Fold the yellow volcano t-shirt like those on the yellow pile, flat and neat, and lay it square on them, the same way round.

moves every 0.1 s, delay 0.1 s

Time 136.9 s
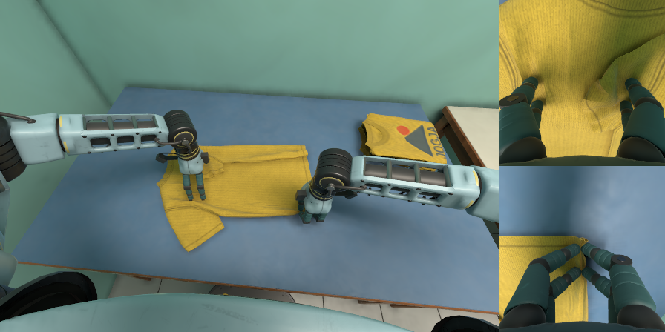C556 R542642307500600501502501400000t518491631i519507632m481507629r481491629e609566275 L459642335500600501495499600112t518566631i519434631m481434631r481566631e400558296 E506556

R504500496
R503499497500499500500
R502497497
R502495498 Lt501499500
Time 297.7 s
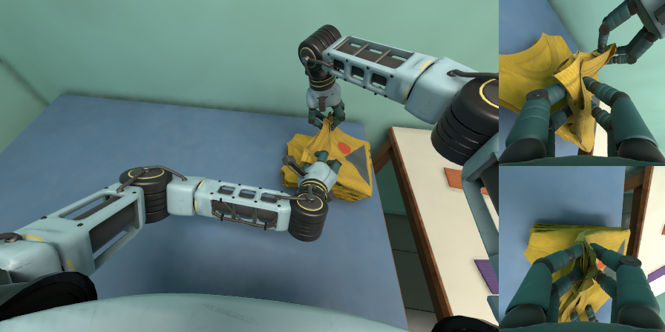C556 R554609362534594497591466477003t518496629i519515631m481517631r481497630e573546298 L546613330538541583553417516001t520506631i519488632m481488631r481510631e448592295 E506556

R486513502501499497500 L490511501494496492500
R488514501 L490511501494496492500
R488514501501500497500 L491511501493496492500
R490513501502500498500r500539464 L491511500493496492500
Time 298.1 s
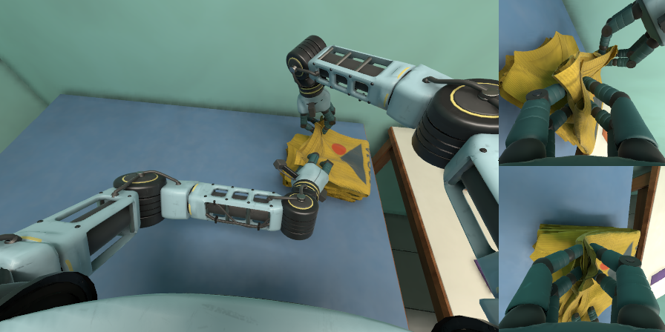C556 R550614363537593498590464477003t518496629i519515631m481517631r481497630e568549299 L543617331539543582545414524001t520506631i519488632m481488631r481510631e445594293 E506556

R491513501502499498500 L492510501494497492500
R491512500 L493509500495498492500
R492512500 L493509500495498493500t499481490i500529484m500526486r500474485
R493511500 L494509500495499493500t499478487i500533480m500530482r500470481
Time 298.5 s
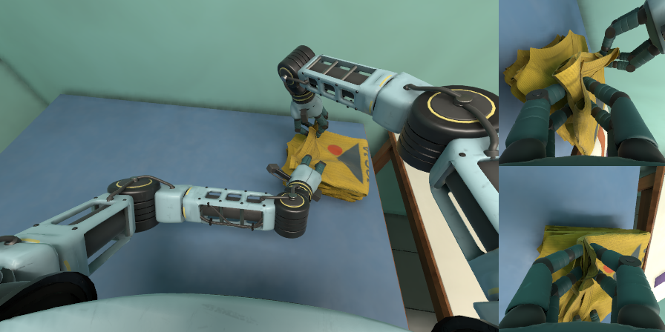C556 R547618363538592500590462477003t518496629i519515631m481517631r481497630e564552299 L540620331540545580536412531001t519506631i519488632m481488631r481510631e442596291 E506556

R494510500501500500500 L494508500495499494500t499475485i500537476m500534478r500466477
R495509500 L495507500496499494500t499473482i500540471m500537474r500462473
R496508500 L496506500496499495500t499470479i500543466m500540469r500459468
R497507499 L497505499497499495500t499468476i500546461m500543464r500457463
